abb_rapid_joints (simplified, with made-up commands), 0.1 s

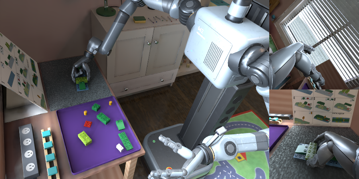R joints 64 76 -114 87 72 9 72, 592 -375 22, 5 54 -84, 97 -21 -8, 38, tips 18 10 123, 27 83 125, 6 45 63, -14 43 56. L joints -31 32 1 130 -24 -11 149, 498 320 296, 78 -62 2, -62 -78 8, 96, tips 17 13 122, 29 -106 123, 6 -107 125, -18 -107 121. Torso joints 646. Base. Camera 731 543 849, -34 -63 -70, -92 38 10
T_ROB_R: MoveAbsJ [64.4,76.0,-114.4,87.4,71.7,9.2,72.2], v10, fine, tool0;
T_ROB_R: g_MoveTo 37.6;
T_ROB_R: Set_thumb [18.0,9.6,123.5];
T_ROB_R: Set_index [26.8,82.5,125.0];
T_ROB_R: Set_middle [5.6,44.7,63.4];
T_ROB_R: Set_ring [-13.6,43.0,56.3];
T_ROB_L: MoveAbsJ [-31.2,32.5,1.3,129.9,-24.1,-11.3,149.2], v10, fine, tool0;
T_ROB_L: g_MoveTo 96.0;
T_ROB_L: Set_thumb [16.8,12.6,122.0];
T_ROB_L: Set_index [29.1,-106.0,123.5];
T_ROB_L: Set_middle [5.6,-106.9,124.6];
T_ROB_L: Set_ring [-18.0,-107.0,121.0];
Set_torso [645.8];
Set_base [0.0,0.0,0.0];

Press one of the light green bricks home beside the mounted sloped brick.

T_ROB_R: MoveAbsJ [63.7,76.0,-113.4,87.4,72.2,8.9,71.3], v40, fine, tool0;
T_ROB_R: g_MoveTo 22.0;
T_ROB_R: Set_thumb [22.4,38.9,118.4];
T_ROB_R: Set_index [23.8,53.6,119.0];
T_ROB_R: Set_middle [5.6,44.2,64.0];
T_ROB_R: Set_ring [-13.5,43.0,56.2];
